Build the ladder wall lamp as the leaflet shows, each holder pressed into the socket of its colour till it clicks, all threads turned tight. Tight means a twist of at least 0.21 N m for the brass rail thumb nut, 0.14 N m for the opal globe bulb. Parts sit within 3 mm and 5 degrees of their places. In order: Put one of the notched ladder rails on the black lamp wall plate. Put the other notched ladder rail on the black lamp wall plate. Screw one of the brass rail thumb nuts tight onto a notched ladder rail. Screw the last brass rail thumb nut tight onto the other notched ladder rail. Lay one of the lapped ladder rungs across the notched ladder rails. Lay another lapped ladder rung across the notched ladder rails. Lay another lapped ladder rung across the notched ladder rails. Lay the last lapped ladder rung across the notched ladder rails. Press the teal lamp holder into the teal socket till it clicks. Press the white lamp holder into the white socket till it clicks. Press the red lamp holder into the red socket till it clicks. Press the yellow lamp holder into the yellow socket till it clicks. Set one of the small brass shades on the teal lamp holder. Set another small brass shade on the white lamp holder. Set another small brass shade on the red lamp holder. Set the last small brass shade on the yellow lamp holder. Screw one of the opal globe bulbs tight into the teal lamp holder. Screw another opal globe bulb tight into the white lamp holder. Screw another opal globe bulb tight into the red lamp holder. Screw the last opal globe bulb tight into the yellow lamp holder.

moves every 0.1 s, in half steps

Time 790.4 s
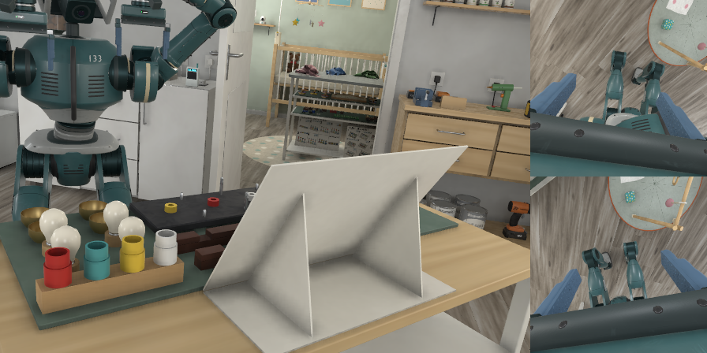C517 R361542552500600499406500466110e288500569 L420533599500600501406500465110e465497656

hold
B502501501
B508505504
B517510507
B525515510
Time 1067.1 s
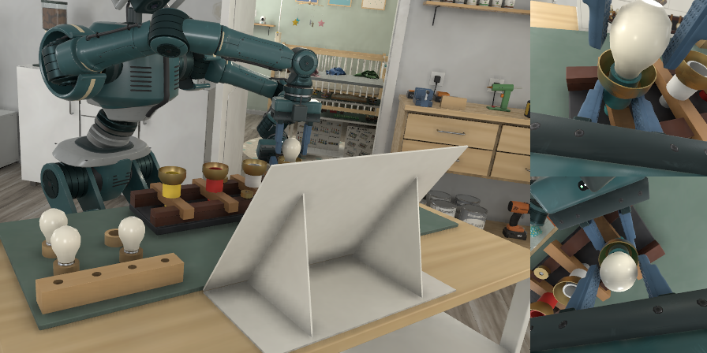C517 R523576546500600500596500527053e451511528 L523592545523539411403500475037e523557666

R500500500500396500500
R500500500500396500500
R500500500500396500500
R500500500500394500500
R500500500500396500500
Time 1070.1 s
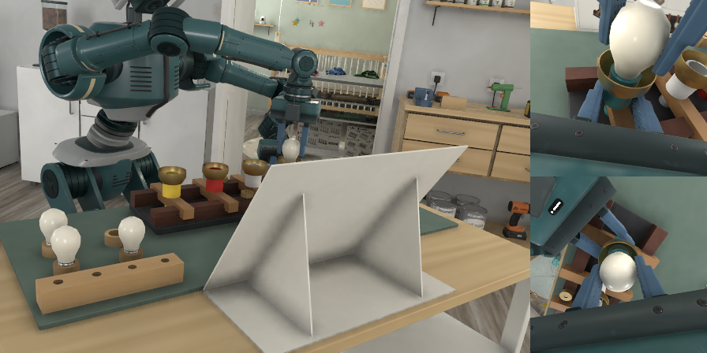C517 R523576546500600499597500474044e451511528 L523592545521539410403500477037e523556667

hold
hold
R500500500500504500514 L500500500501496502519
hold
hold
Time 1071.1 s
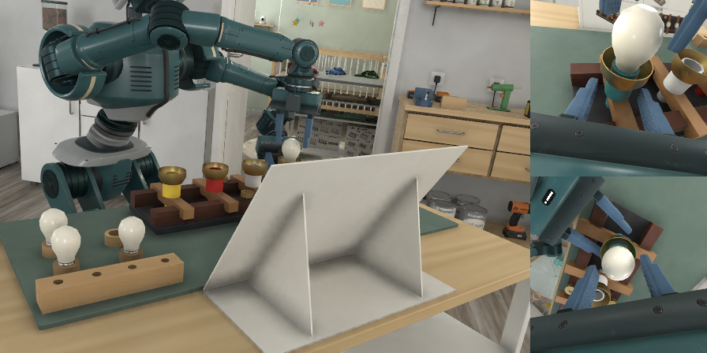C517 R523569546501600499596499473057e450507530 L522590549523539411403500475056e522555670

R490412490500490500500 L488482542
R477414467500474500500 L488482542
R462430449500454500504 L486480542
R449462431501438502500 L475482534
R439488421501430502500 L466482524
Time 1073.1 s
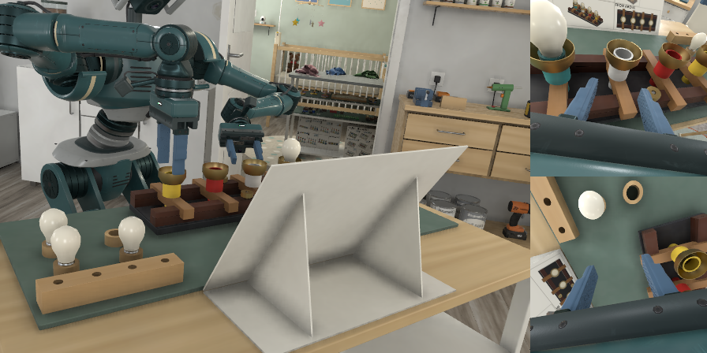C517 R463568464500600500441500581061e391515483 L497584548523539411403500475056e522560662

R439534421500428500500
R448548429500436500500
R457558442498448501500
R476554466498468501500
R491544487
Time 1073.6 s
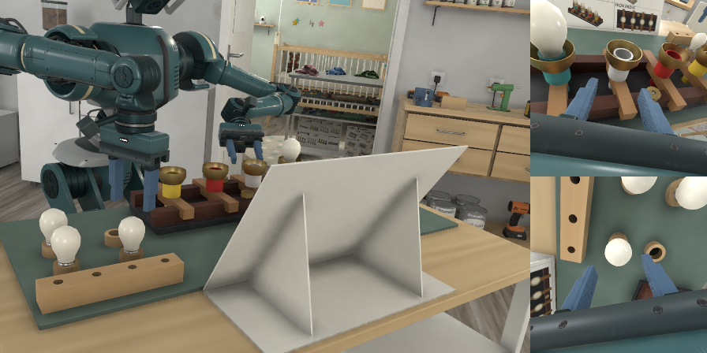C517 R452581450500600500411500546061e383523481 L497584548523539411403500475056e522560662

R499526498
hold
hold
R500500500
R500504500
R500516500
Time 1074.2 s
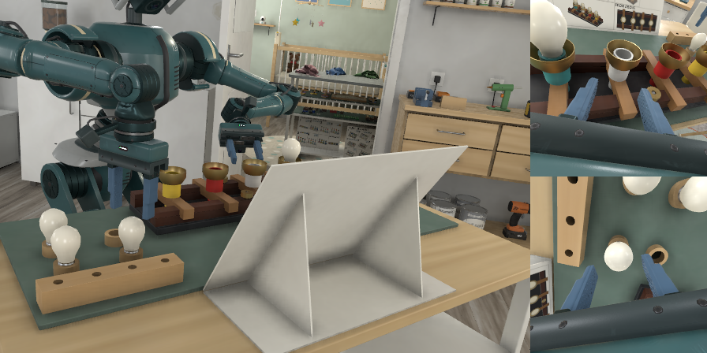C517 R451584450499600499412500547061e383524481 L497584548523539411403500475056e522560662

R500528500
R500540500e502508499
R501546502e500508500
R501538502
R500528500
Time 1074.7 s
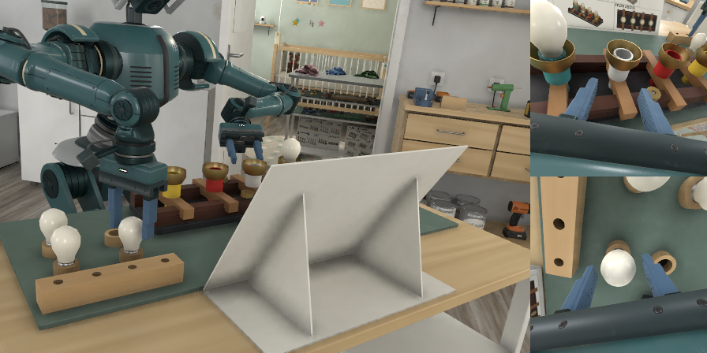C517 R451594450499600499412500547061e384527480 L497584548523539411403500475056e522560662

R500514500
R500504500
hold
R500500500499500498460
R500500500499500498460
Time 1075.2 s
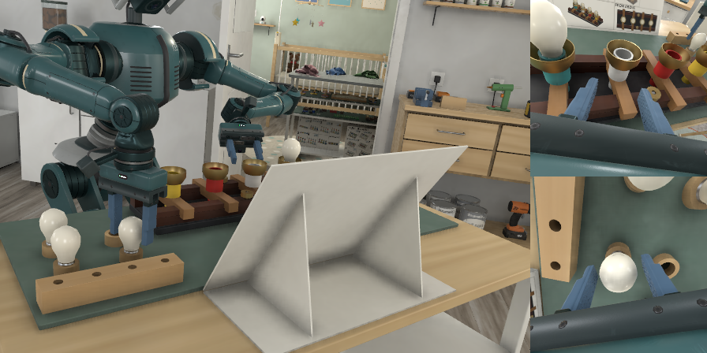C517 R451596450500600499411500547056e384528480 L497584548523539411403500475056e522560662

R500500500500500500460
R500500500500500500460
R500500500500500500490
R500500500502500499490
R500500500500500500490
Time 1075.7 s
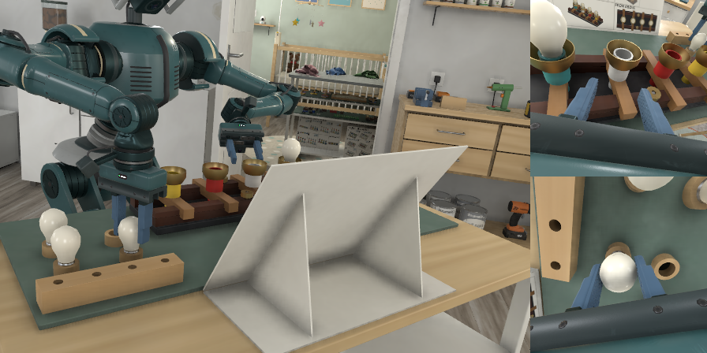C517 R451596450500600499411500546043e383528480 L497584548523539411403500475056e522560662

R500500500500500500500
hold
hold
hold
hold
R501474502500498500500 L504506485
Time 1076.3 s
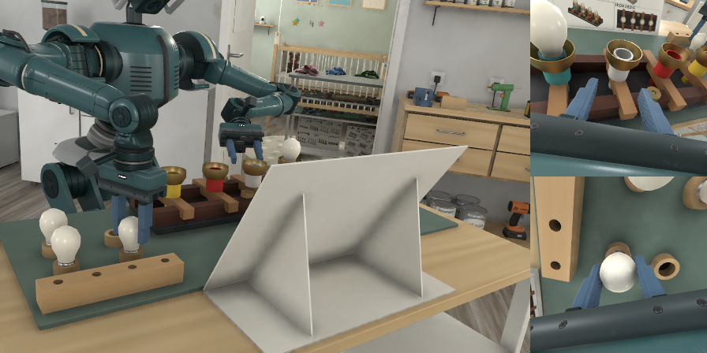C517 R451595450500600499411500546043e383528480 L497584548523539411403500475056e522560662

R503446505500496500500 L508512470
R515428521500484500500 L509514464
R527422542500468500500 L507514465
R539430563501452502500 L507514468
R546448575501442502500e529470506 L506512471
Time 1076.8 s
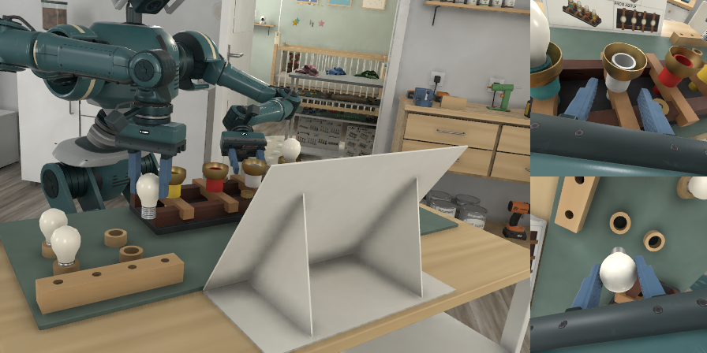C517 R458577460500600499402500520043e385522481 L499588538523539411403500475056e522563654

R551460584500434500500 L507512475
R555468589500432500500 L506510477e499504481
R554474587500432500500 L507508478e499500481
R554476587500432500500 L505508479e499500481
R555476589501432502500 L505510479e498504484
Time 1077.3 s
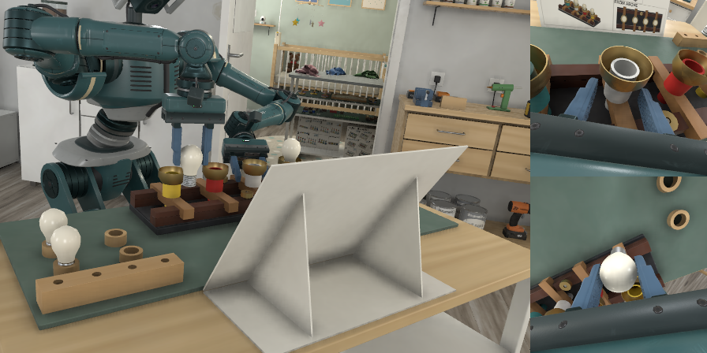C517 R473569484500600499410500457043e396516484 L501591532523539411403500475056e522564649

R558474589501432502500 L505508479e498504484
R558474589502430499500 L504504488e499502491
R555476589502432499500 Le500500497
R555476589500432500500
R554476587500432500500
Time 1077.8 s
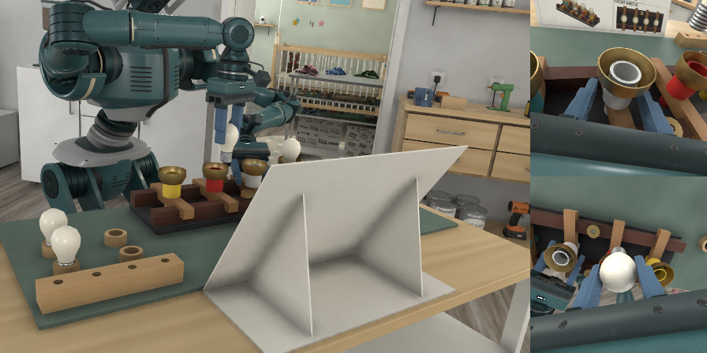C517 R488562508500600499454499411043e413512490 L502592530523539411403500475056e521564646

R554478587502432499500
R555486589502432499500
R553504582500436500500e565498544
R548522571500444500500
R529536545500464500500
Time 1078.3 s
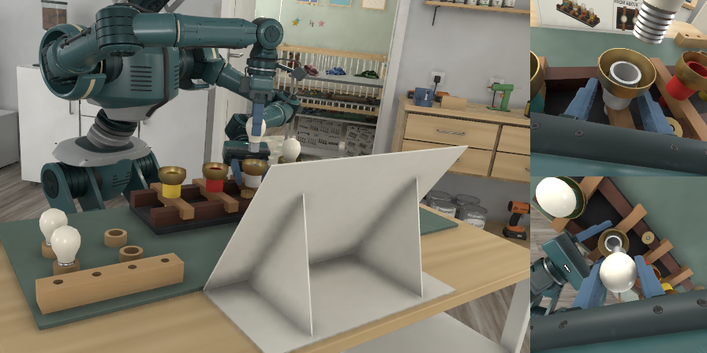C517 R502563530500600500511500401043e431512501 L501592530523539411403500475056e521564646

R512542516 L500502500
R501526502500498497500
R499508498
hold
hold
R500508500
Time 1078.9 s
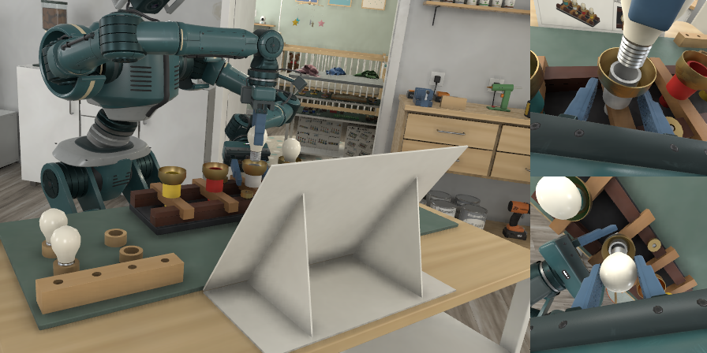C517 R502567531501600500514499401043e433514502 L501592530523539411403500475056e521564646

R500516500501502502500
R500518500
R500518500
R498520501
R500522500
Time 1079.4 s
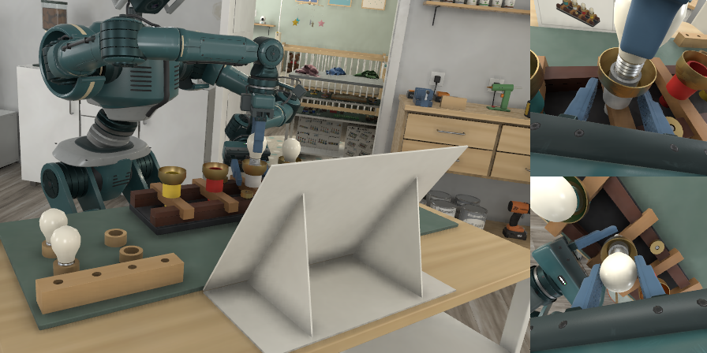C517 R502572531500600500513500401043e433517501 L501592530523539411403500475056e521564646

R500514500
R500506500500506500500 L500500500499500498474
R500502500500544500500
R500502500501586502500
R500502500501608502500e499484506
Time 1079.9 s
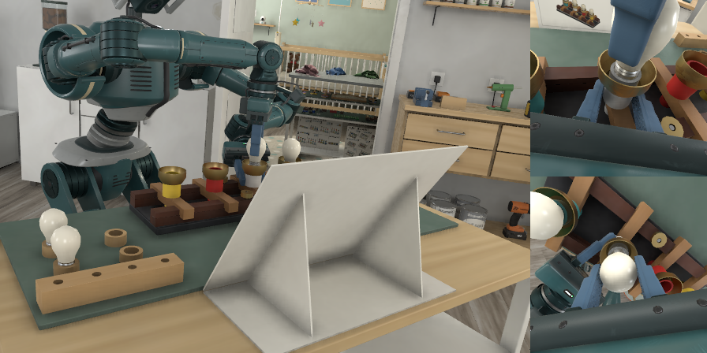C517 R502574531500600500480500402043e433517501 L501592530523538411403500475037e521565647

R500502500500610500500
R500502500500608500500
R500502500500608500500
R500502500500608500500 L500500500500500503490
R500502500500610500500e499482506
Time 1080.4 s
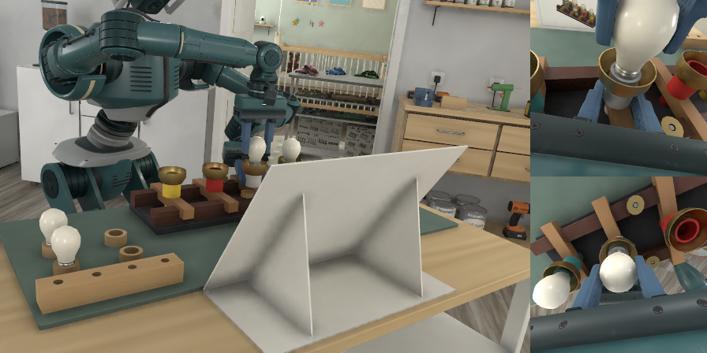C517 R502574531500600501406500466043e433513502 L501592530523538411403500475037e521565647

R500502500500610500500
R500502500500608500500
R500502500498608501500
R500502500498608501500e500480510
R500502500500608500500
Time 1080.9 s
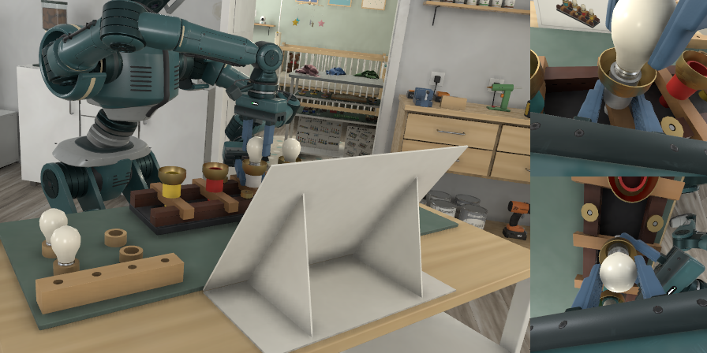C517 R502574531500600500422500562043e433508504 L502592530523538410403500475037e521565647

R499502498500610500500
R500502500498610501500
R500502500498610501500e500478514 L500500500500500500500
R500502500500608500500
R499502498500608500500
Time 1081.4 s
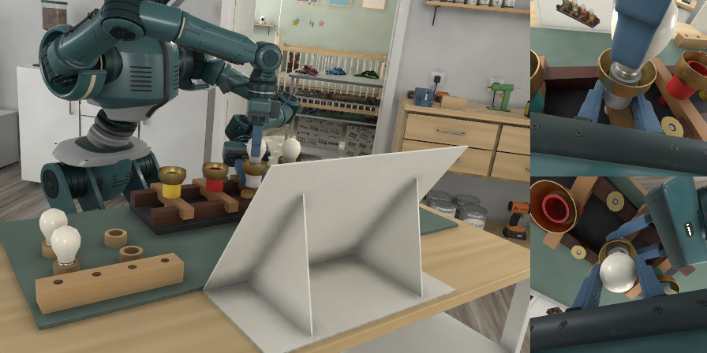C517 R502574531501600500513500599043e432503507 L501592530523538410403500475037e521565647

R500502500498608501500e501476519
R500502500498608501500
R500502500498610501500
R499502498500610500500
R499502498500608500500
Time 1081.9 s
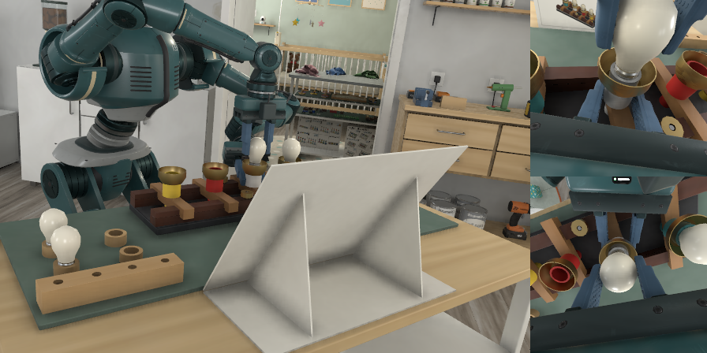C517 R502574531501600499591499541043e432497512 L501592530523538410403500475037e521565647

R499502498500610503500e504490512
R500502500500608503500e503504500
R499502498498610501500
R499502498500610500500
R499502498501602502500
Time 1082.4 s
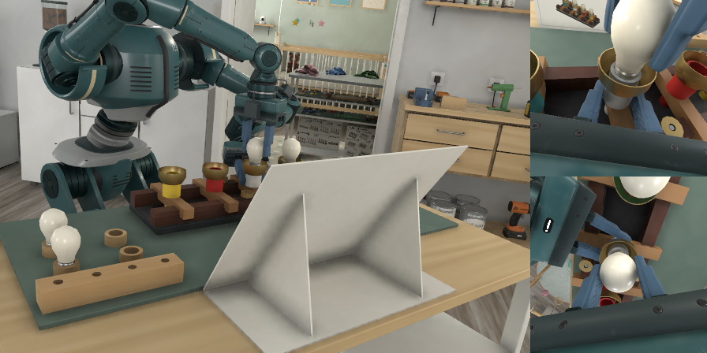C517 R502574531500600499582499443043e433495515 L501592530523538411403500475037e521565647

R499502498501564502500
R500502500498524501500
hold
hold
R499502498501500502510
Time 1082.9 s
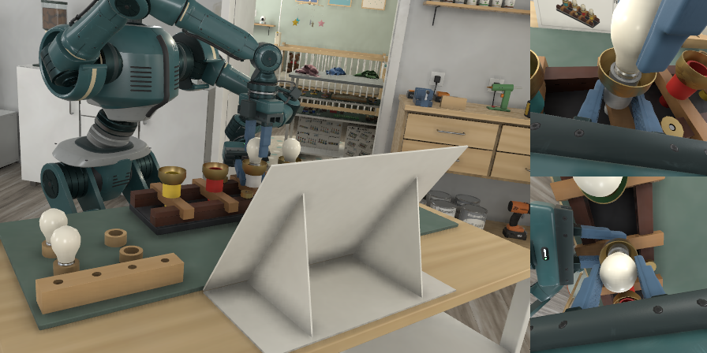C517 R502574531500600499562499422043e433493517 L501592530523538410403500475037e521565647

hold
hold
hold
R501498502500490500500
R501498502500452497500
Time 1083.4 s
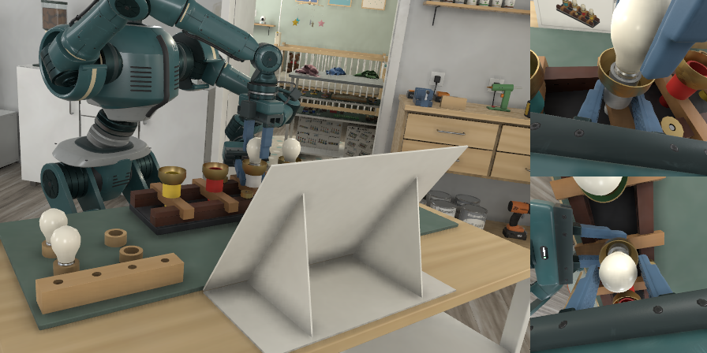C517 R502575531499600499564500423053e433493516 L502592530523538410403500475037e521565647

R500498500500410497500
R499498498500390500500
R500500500500388500500
R501500502500390500500
R500500500500388500500
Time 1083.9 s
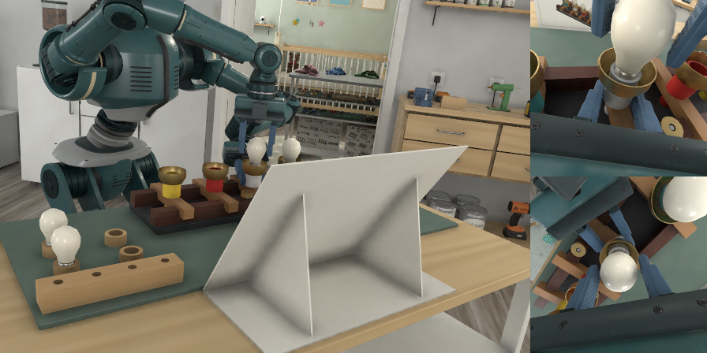C517 R502574531500600499600500507053e432499510 L502592530523538410403500475037e521565647

R500500500500386500500
R500500500500388500500
R500500500500390500500
R500500500500388500500e499516488
R500500500500388500500
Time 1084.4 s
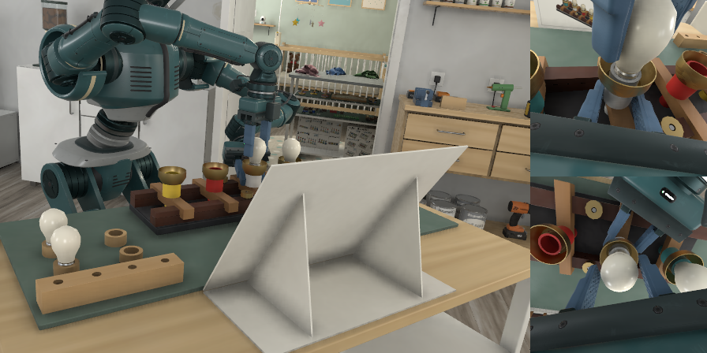C517 R502574531500600499542500591053e432505506 L501592530523538410403500475037e521565647

R501500502500388500500
R500502500500386500500
R500502500500388500500
R500500500500386500500e501514494
R500500500501388502500
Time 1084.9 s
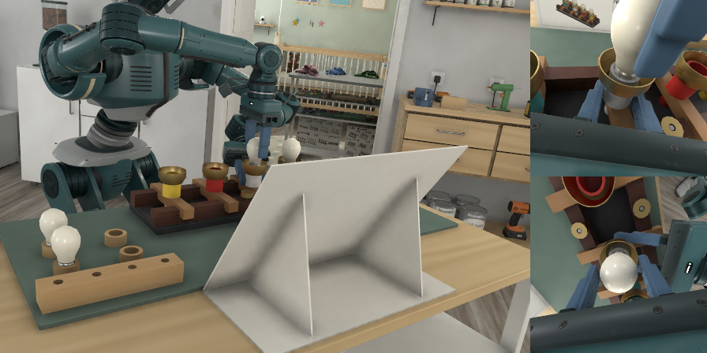C517 R502574531501600499441501581053e433511503 L501592530523538410403500475037e521565647

R500500500501388502500
R500500500500388500500
R500500500500390500500
R500500500500388500500e499510496
R500500500500388500500
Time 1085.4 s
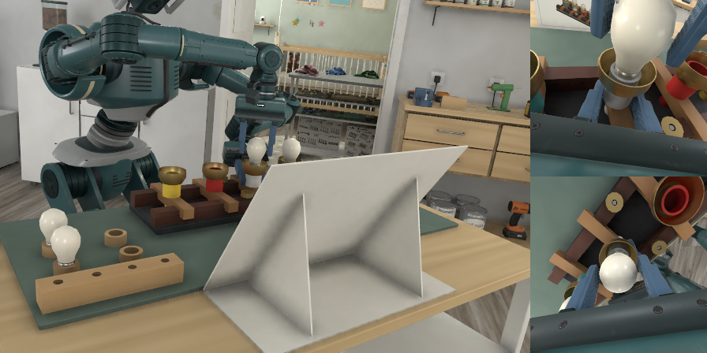C517 R502574531500600500401500489053e433515502 L502592530523538410403500475037e521565647

R500500500500388500500
R500500500500386500500
R500500500500386500500e502508499
R500500500500388500500
R500500500500394500483
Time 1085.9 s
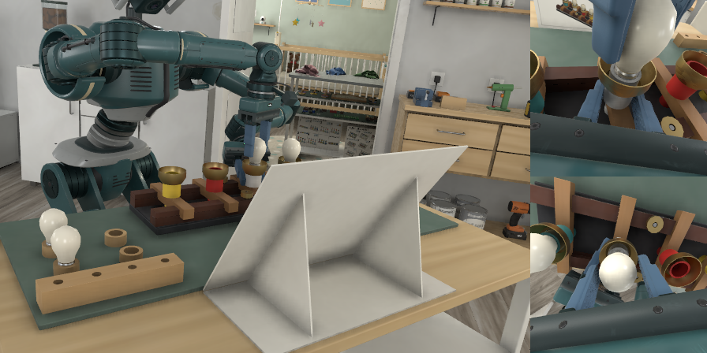C517 R502574531501600499460500408053e433518501 L502592530523538410403500475037e521565647

R500500500500434500500
R500500500500476500500
hold
R499500498500508500500
R500500500500550500500
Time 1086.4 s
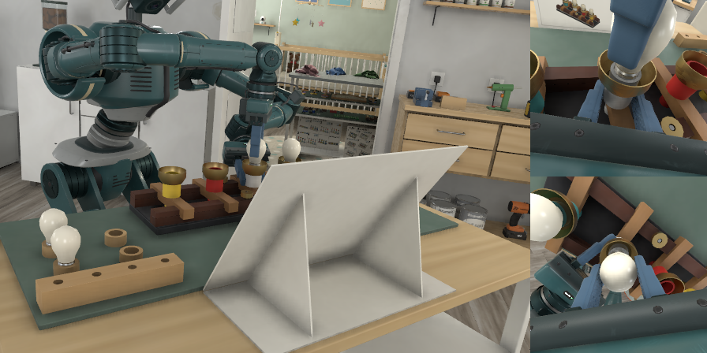C517 R502574531501600500487500401043e433519500 L501592530523538411403500475037e521565647

R500500500498594501490
R500500500498614501500e499482506
R499500498500618500500
R499500498500616500500
R499500498500616500500
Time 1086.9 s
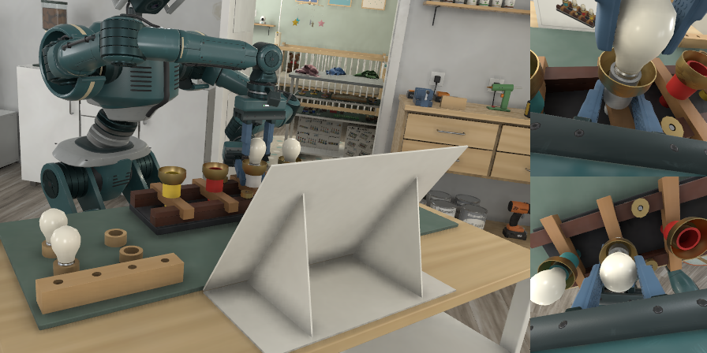C517 R502574531500600500410500457043e433516501 L501592530523538411403500475037e521565647

R500500500500616500500
R500500500500616500500e499482506
R500500500500616500500
R500500500500616500500
R500500500500616500500
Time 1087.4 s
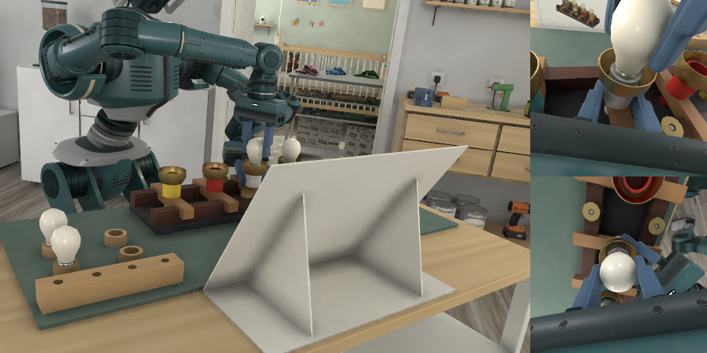C517 R502575531500600500420500559043e433512502 L501592530523538411403500475037e521565647

R500500500500618500500e499480508
R500500500500618500500
R500500500500618500500
R500500500500616500500
R500500500500616500500e499476513
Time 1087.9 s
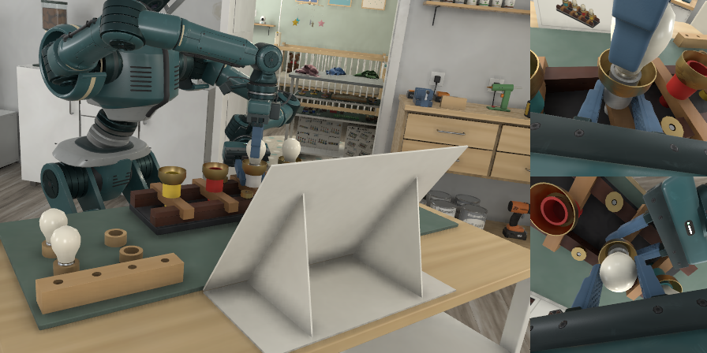C517 R502575531500600500517500599043e432508504 L501592530523538410403500475037e521565647

R500500500498616501500
R500500500498616501500
R500500500500618500500
R499500498500616500500
R500500500498616501500
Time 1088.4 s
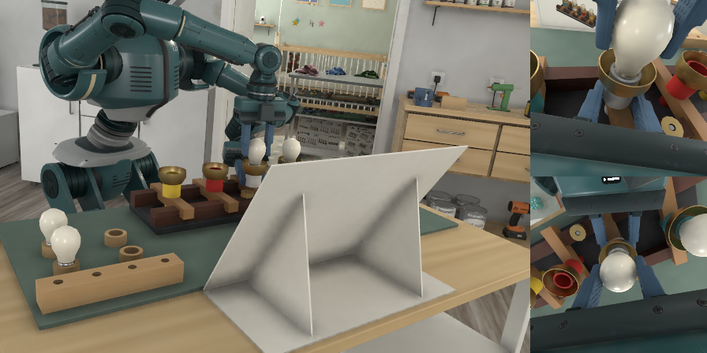C517 R502575531501600500595499530043e432502508 L501592530523538410403500475037e521565647

R500500500498616501500e502470523
R499500498498618501500
R499500498498618501500
R499500498498616501500
R500500500500608500500
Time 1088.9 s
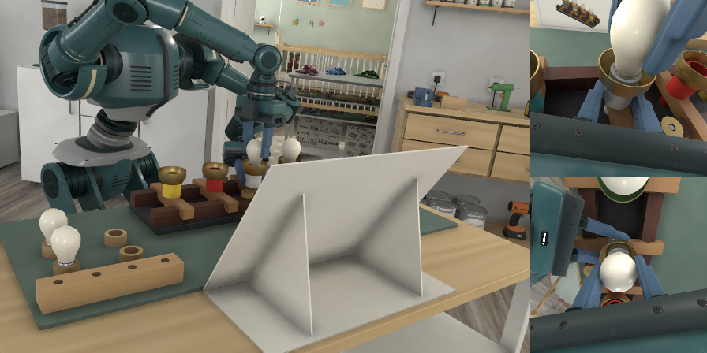C517 R502575531500600499571499429043e433495514 L501592530523538410403500475037e521565647

R500500500500568500500
hold
R500500500500504500500
hold
hold
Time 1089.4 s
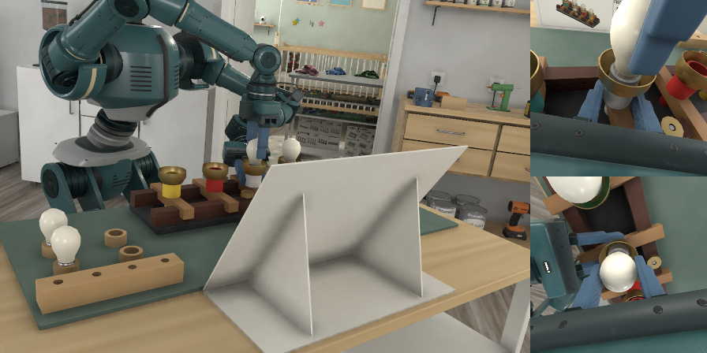C517 R502575531500600500546499411043e433493516 L501592530523538410403500475037e521565647

R500500500500500500510
hold
hold
hold
R500500500500492500500
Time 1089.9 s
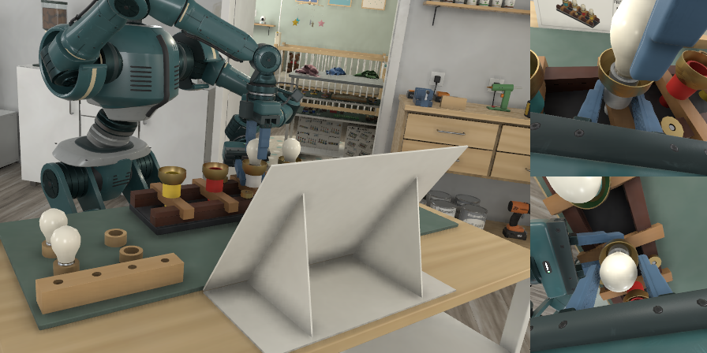C517 R502575531500600500546499411053e433493516 L501592530523538410403500475037e521565647

R500500500500452500500
R500500500500410500500
R500500500500390500500
R499500498500386500500
R500500500500386500500
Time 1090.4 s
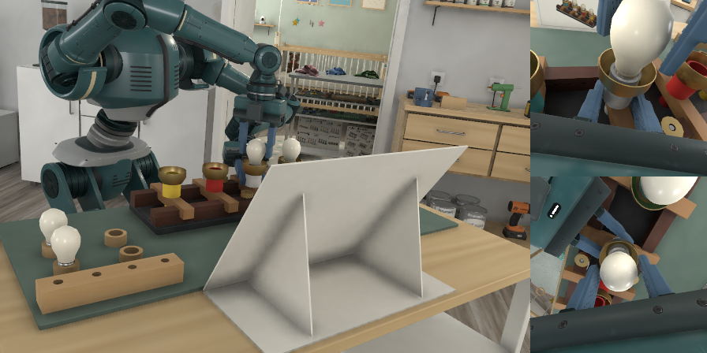C517 R502575531500600500598500480053e433498511 L501592530523538410403500475037e521565647

R500500500500388500500e500518486
R500502500500388500500
R500500500499386498500
R500500500500386500500
R500500500500386500500
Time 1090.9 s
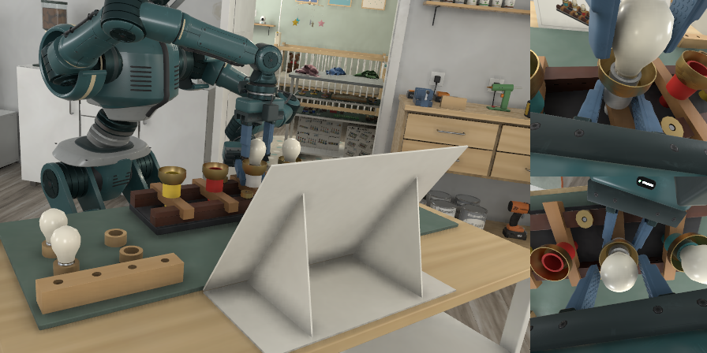C517 R502575531500600500565500576053e433504506 L501592530523538410403500475037e521565647

R500502500500388500500
R500500500500386500500e500516493
R500500500500388500500
R500500500500386500500
R500500500500384500500
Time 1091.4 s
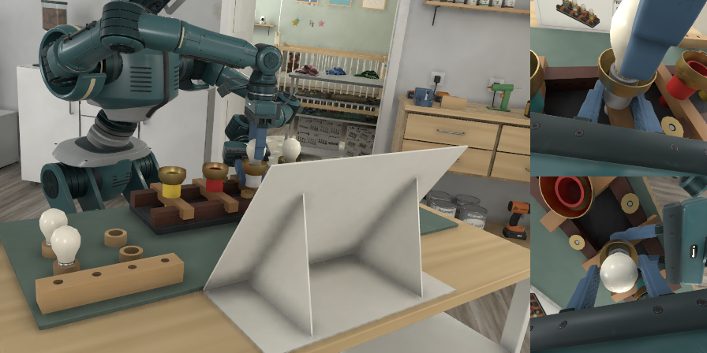C517 R502575531500600500465500594053e433510504 L502592530523538410403500475037e521565647

R500500500500386500500
R500500500500386500500e501512494
R500500500500388500500
R500500500500384500500
R500500500500386500500
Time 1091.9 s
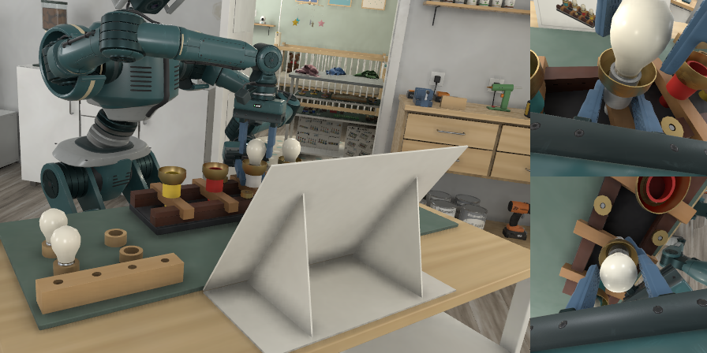C517 R502575531500600500401501514053e433514502 L501592530523538410403500475037e521565647

R500500500500386500500
R500500500500396500483e502506499
R500502500501434502500
hold
hold
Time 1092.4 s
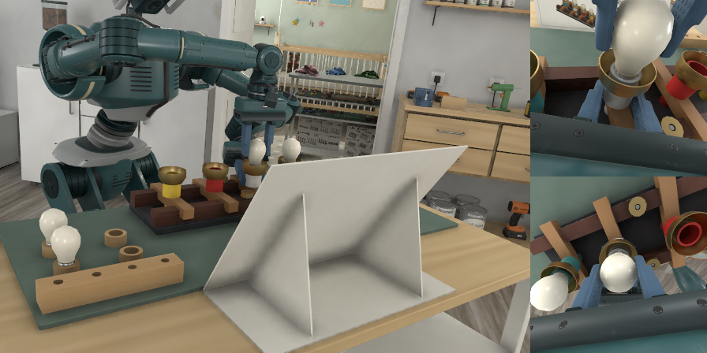C517 R502575531500600500411500454043e433516501 L501592530523538410403500475037e521565647

R498500501500508500500
R498500501500548500500
R498500501500590500500
R498502501500610500490
R500502500500612500500
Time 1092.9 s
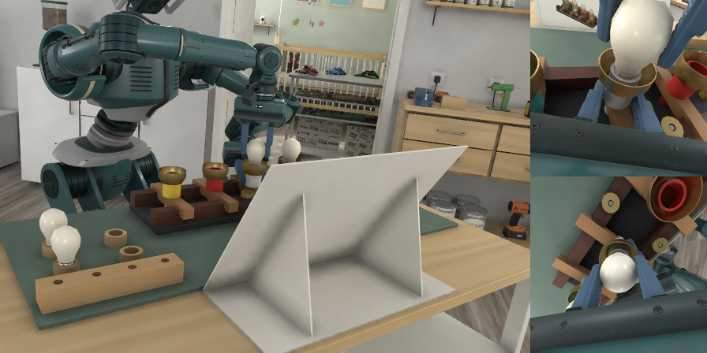C517 R502575531501600500402501518043e433515501 L501592530523538410403500475037e521565647

R500502500500616500500
R500502500500616500500e501480509
R500502500500612500500
R500502500500612500500
R500502500500614500500
